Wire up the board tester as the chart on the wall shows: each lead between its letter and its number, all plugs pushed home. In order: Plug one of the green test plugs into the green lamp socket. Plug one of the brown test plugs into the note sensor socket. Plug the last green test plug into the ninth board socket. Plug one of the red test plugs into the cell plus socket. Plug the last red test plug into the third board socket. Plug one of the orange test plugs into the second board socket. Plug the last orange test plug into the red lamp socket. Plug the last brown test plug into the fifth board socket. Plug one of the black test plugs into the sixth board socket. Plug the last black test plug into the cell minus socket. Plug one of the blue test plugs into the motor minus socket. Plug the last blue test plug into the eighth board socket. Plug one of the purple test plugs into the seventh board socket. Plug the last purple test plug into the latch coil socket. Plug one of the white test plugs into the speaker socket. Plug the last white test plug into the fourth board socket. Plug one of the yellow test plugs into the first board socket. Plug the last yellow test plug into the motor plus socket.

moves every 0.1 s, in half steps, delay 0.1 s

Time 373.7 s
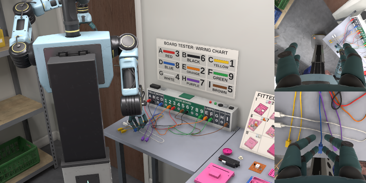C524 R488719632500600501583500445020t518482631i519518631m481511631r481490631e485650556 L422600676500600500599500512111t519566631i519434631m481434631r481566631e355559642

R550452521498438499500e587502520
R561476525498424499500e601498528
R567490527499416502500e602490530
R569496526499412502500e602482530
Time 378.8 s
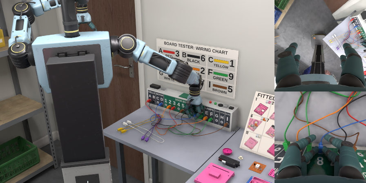C524 R570719653500600499418500558020t518482631i519518631m481511631r481490631e543628592 L422600675500600500599500512111t519566631i519434631m481434631r481566631e355559642

R499498502m500508500r500490500
R493498495m500508500r500491501
R495498492m500502500r500493501
R493496491m500499500
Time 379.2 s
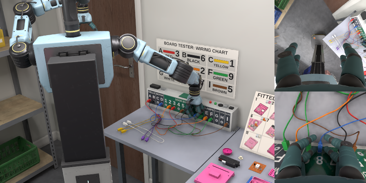C524 R570719653501600500419500558017t518484631i519516631m481518631r481483630e543627591 L422600676500600500599500512111t519566631i519434631m481434631r481566631e355559642

R493490489m500497500
R493482491r500496501
R494468493500502500500
R492458493500506500500r500499501
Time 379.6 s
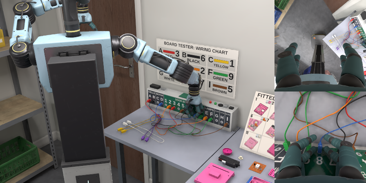C524 R569718652500600500418500558017t518484631i519516631m481517631r481481631e543626589 L422600676500600500599500512111t519566631i519434631m481434631r481566631e355559642

R478460490500518500500r500503500
R459472484499534502500r500504500
R436486478499556502500
R419494471499574502500
